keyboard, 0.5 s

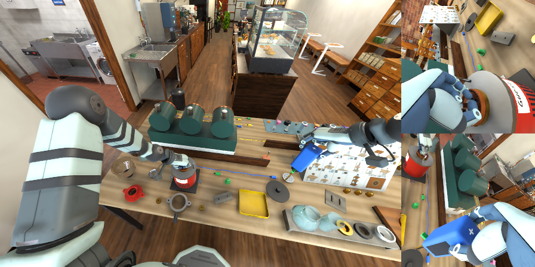R 367 362 275, 1 100 1, -58 0 82, 35, tips 13 16 104, 20 64 105, 6 64 105, -8 32 49. L -91 602 360, -5 98 20, -98 -1 -18, 0, tips 15 -30 91, 15 -47 92, 5 -37 59, -8 -34 52. Base. Head 10 45. Camera 1564, 0 71 71, 100 0 0

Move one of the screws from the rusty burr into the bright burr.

R> x15 L> r7
